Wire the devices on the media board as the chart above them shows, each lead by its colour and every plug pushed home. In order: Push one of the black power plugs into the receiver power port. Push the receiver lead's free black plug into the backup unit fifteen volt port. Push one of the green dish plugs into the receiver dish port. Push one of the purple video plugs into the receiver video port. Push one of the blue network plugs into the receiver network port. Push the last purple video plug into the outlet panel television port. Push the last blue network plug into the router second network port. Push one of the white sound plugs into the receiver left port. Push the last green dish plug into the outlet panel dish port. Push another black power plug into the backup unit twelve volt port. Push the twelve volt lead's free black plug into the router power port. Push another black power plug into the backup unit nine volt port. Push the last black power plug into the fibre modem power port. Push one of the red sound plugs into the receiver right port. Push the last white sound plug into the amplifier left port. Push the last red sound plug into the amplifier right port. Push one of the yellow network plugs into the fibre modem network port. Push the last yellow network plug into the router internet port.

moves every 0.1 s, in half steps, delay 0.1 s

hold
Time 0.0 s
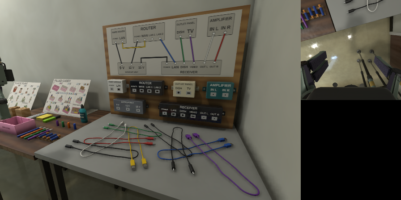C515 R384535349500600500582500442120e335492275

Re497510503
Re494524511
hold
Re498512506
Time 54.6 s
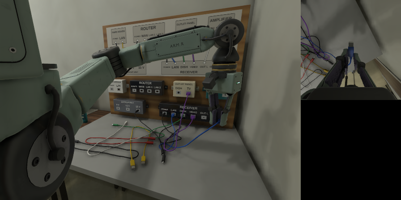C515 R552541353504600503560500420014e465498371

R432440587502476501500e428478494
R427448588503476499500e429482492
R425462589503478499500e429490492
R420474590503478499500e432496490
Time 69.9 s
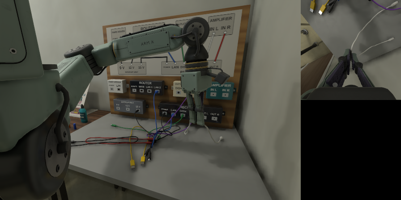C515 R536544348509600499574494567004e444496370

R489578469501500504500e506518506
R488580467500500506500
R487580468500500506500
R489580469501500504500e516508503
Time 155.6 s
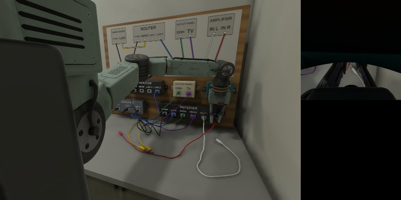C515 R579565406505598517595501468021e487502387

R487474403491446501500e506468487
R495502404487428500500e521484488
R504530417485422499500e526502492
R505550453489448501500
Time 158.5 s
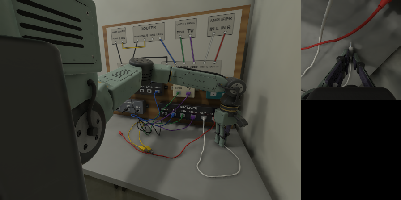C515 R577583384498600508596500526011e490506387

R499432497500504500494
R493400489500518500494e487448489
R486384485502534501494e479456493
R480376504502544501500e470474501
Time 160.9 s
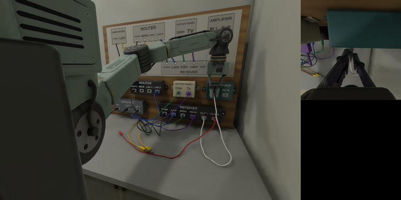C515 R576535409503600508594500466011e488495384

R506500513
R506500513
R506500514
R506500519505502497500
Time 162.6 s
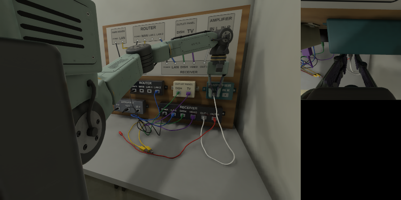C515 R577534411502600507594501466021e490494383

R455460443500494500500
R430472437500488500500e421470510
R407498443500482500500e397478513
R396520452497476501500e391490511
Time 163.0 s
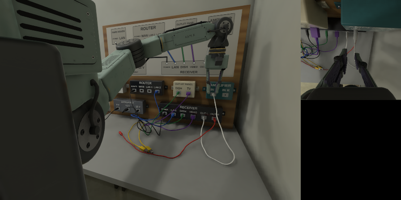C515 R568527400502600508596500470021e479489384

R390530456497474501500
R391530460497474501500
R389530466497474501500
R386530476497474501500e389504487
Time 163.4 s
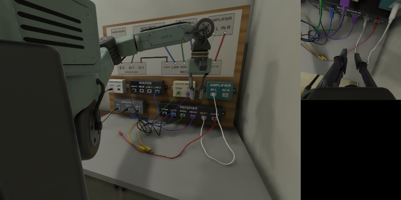C515 R545532389501600509599500488021e455488385

R385530490497474501500e387504478
R382530502497474501500e385512471
R385528517497474501500e391520467
R387526531499474502500e397524462
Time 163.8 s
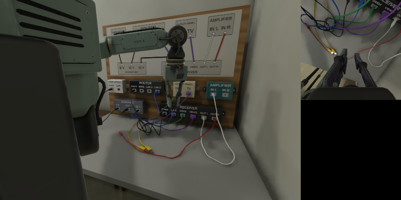C515 R520539386499600509600500507021e431489380

R386526539499472502500e400528457
R390528542499474502500e408530453
R392534543499474502500e415530449
R397538540500476500500e424530448
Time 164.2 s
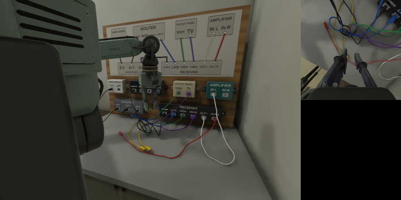C515 R495545394498600508596500527021e409495371

R399548539500476500500e431534448
R402558536499476502500e440536451
R412566530501478503500e451538457
R424574528501480503500e459540464
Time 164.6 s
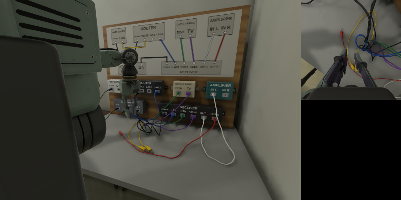C515 R473555401497600507590500544021e394503359

R457566517500488500500e478536482
R482556509e489528494
R499532504
hold
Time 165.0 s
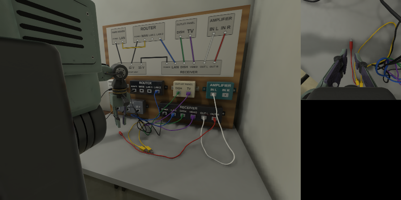C515 R462569406496600507585500553021e388511354

hold
R500500500
R500504500
R497520501502500501500
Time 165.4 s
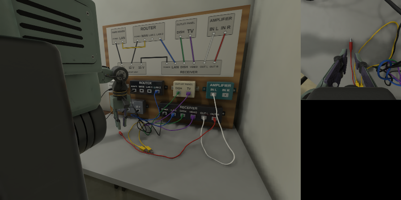C515 R462570406495600507585500553021e388511355

R496538505
R496544507
R498540506
R499532504
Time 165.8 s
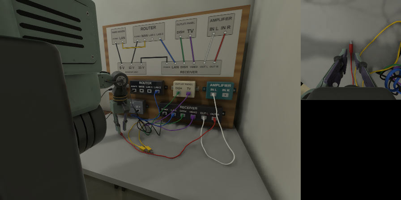C515 R462577407495600508585500553021e387515355

R499526502e498506499
R500516500
hold
R500502500
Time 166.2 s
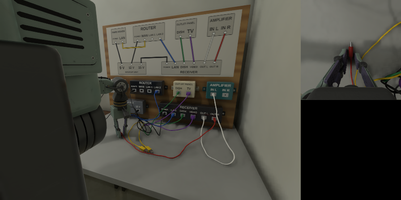C515 R462583407495600508585500553021e387517355

R500502500502500501488
hold
hold
hold
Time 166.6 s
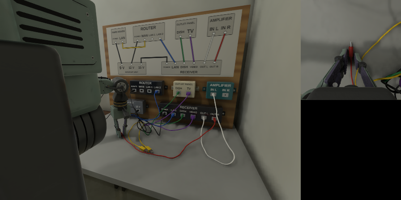C515 R461583407495600508585500552015e387517355

hold
hold
hold
hold
R501472498
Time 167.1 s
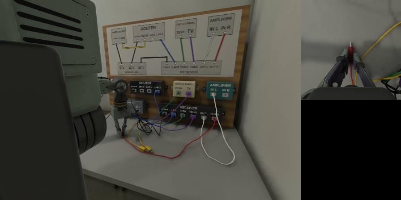C515 R462583407495600508585500552011e387517355

R505440491500500500494
R518422464500508500494
R536420434500514500494e504456493
R546426416500518500500e509454497
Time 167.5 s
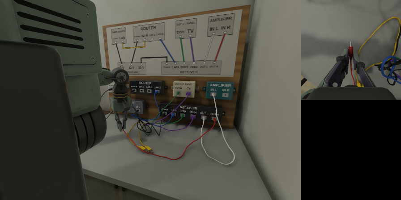C515 R465570402495599509587500549011e387513354

R552432412497522501500e515460507
R565438416498522499500e529460522
R578440422498522499500e546454538
R591446435497524501500e566452555
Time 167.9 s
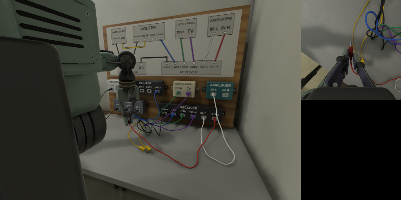C515 R477555384496599510593500536011e391503355

R603452443498524499500e585450563
R610458454498522499500e599452566
R615460464498522499500e613476574
R619464471499522497500e625494574
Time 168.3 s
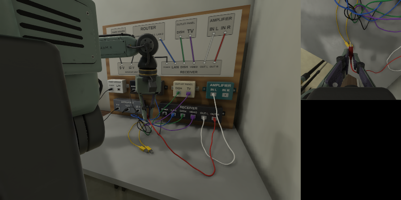C515 R500545373497599510598501519011e408492368

R617468477501522498500
R618470479501522498500
R621470484501522498500e632504541
R621472495501522498500e630516534
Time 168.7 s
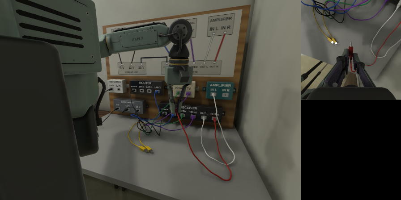C515 R525538368499599510600501503011e436488382

R625474505501522498500e625502515
R620478518503522499500e611494500
R616482531503522499500e602498495
R612488549501522498500e595506493
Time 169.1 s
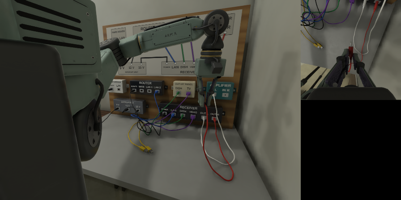C515 R552532370500600510599501486011e463489386

R610492563501522496500e590510489
R605496572501522496500e589512485
R596500573503518497500
R579516580503514497500
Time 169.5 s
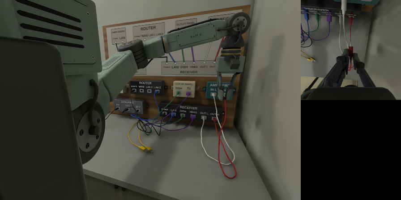C515 R575531384502600509595501470011e484491384

R556530579503508499500
R534522570
R521508553
R507500532
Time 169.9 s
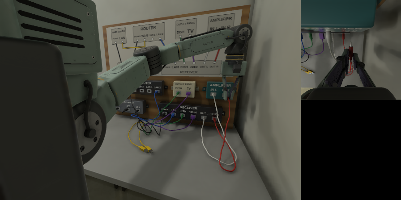C515 R587535398502600509594501465011e498496381

R500500513503500499500
hold
hold
R499500502
R501498504
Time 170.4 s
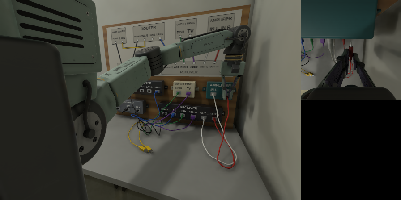C515 R587535401503599510594501465011e499497380

R503498509
R503498511e504494495
R503500511
R503498509501500498500
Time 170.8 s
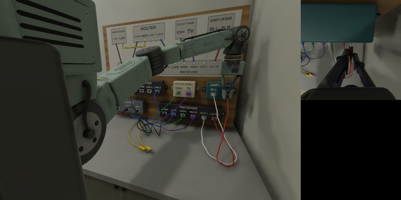C515 R587535403503599510594501465011e500497380

R505498510
R505500510
R505500512
R504500514
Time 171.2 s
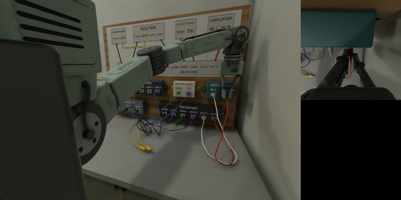C515 R588534404503600509594500465011e501497379

R504500514
R506500514
R507500517
R508500521505500497500
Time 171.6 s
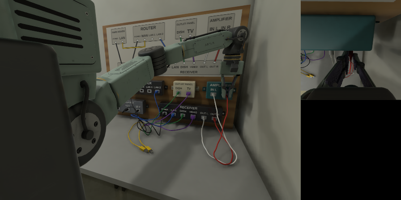C515 R589534405503600508594500465011e503497379

R509500524508500496500
R506500519
hold
hold
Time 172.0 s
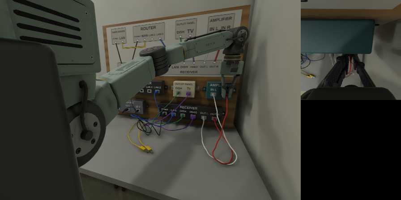C515 R589534406503600509594501465011e504497378

R503500509503500499500
R499500502500500500510
R498500499
hold
hold
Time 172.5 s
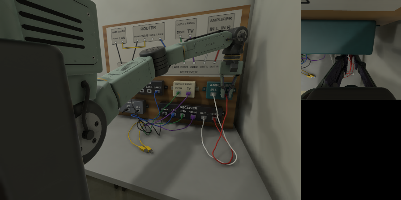C515 R589534407502600508594501465020e503497378

R499496496
R492480480
R479464462500504500500e473474506
R452464447500516500500e437474519
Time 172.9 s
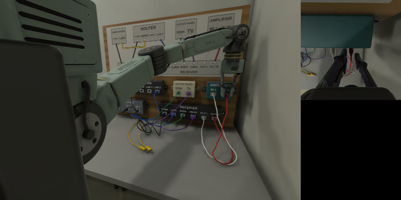C515 R588532403503600509594501465021e502496379

R424478442500532500500e409482534
R401506455497546501500e388502541
R390526469497556501500e381520541
R384538475497560503500e379534536
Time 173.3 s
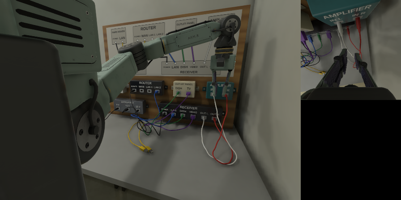C515 R571529393505599509581501442021e484493385

R384540475497562503500e384540528
R388538474497560503500e389544519
R386538476497562503500e386536507
R387538480497560503500e382524493
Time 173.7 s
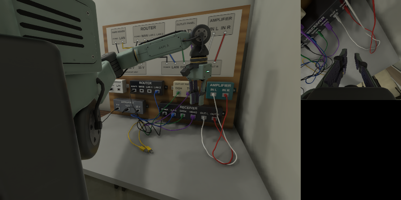C515 R546538387507600505547501412021e458501390

R385542484497560503500e380518482
R385542490497562503500e383532477
R384542496497562503500e387544472
R386542503499560504500e385532459
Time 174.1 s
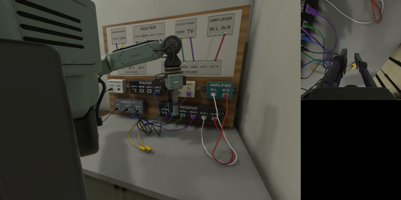C515 R521547383508600501503501400021e432506387

R386544507499560504500e390532450
R383544510499562502500e390530437
R387544510499560502500e400530432
R394550508501556503500e415542432
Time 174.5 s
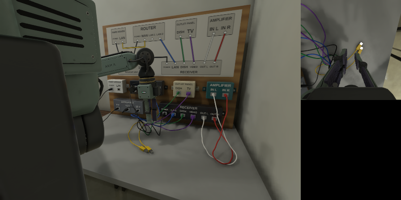C515 R496556384507600498459501409021e407514375

R409558508499550502500e429524433
R444560505499532502500e456512454
R479552500e485514482
R498532499e497510497
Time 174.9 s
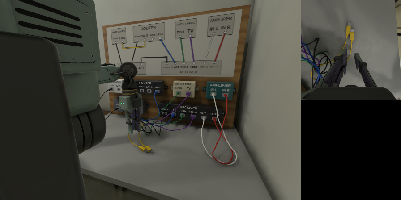C515 R480568385505600496434500425021e392520362

R500510500
R500500500
hold
R502504501501502503500
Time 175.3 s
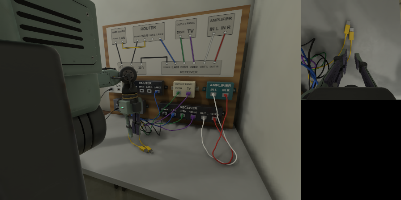C515 R480571385505600496434500425021e391521361

R503524497504504506500
R506544496508506509500
R505548497506504508500
R503540497
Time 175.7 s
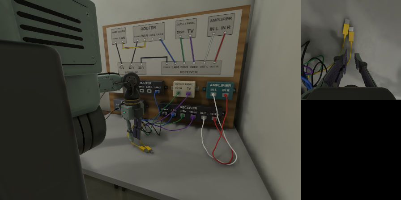C515 R481577385500600500432500427021e393522363

R507528492
R513518487
R518508483
R521502480
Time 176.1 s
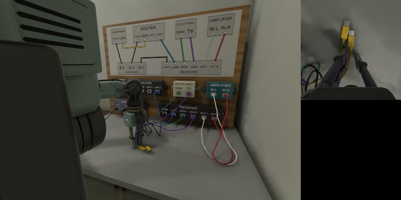C515 R483583383499600500432499427021e395525365

R522502478e516492516
R519502481
R512500489
R506500496
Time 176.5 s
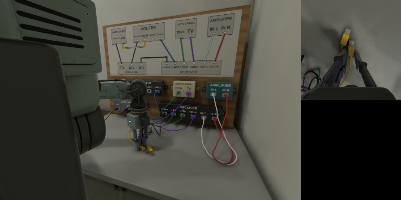C515 R487583379499600501432500427021e398524368

hold
hold
R500500500500500500489
hold
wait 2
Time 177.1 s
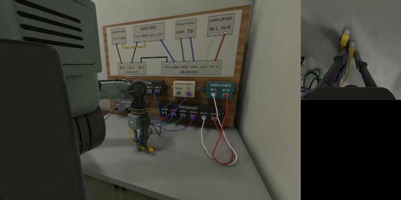C515 R488583378499600500432499427021e398524369

hold
hold
hold
hold
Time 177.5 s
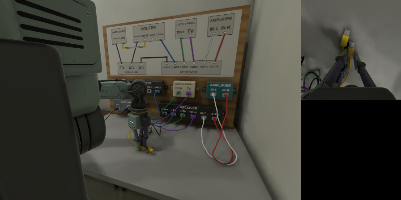C515 R487583378499600500432499427014e398524369

hold
hold
R500472500
R496440505500496500490
R482416524500476500500
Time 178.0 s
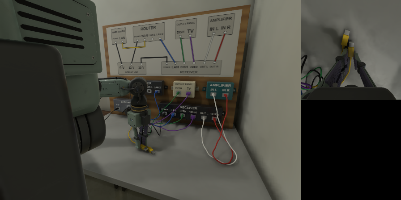C515 R487579378499600501432500427014e398523369

R467410544498452499500e479450474
R450418564499436497500
R435432576499426497500
R429444584501422498500e471468459
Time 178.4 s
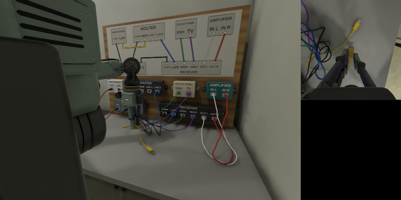C515 R479561389500600500464500407014e394514364

R429450584501424498500e479466466
R426450585501424498500e488466473
R426450585503422499500e491466476
R426450585503422499500e499466485
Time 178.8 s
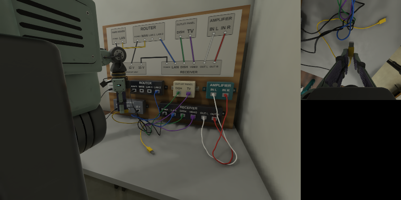C515 R463549407503600500522499402014e390507356

R429450584503426499500e505464491
R427450588504422499500e513464500
R433450590504422499500e522466511
R447454598504424499500e536464526
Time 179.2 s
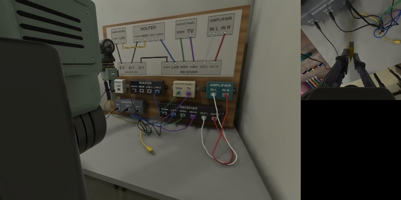C515 R447538426503600503572500431014e391500354

R465464602504432501500
R491490600504454501500
R515516591504478501500
R525522573e551508550
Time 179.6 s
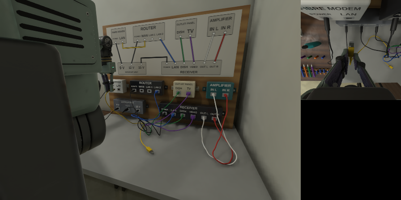C515 R441533447503600505594499466014e400495363

R522510549
R513502525
hold
hold
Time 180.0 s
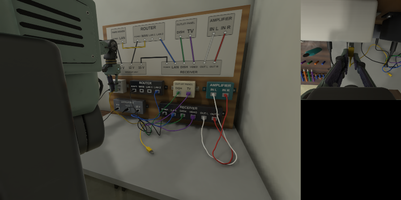C515 R444535456502600506595500468014e409496371

R503500499500500500500
hold
hold
R501500504497498501500
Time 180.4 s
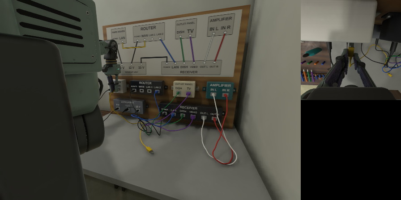C515 R444535456502600506595500468014e409496371

R499500508
R503500511497498501500
R503500509
R503500509
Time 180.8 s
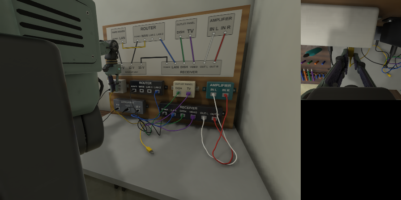C515 R444535458501600504595500469014e411497373

R503500509
R505502512
R505502512
R506502513503500499500
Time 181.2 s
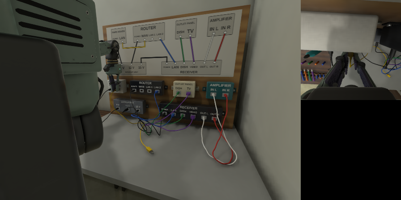C515 R445535459501600504595500469014e414497375

R506502514
R507502517
R507502517504500499500
R508500515
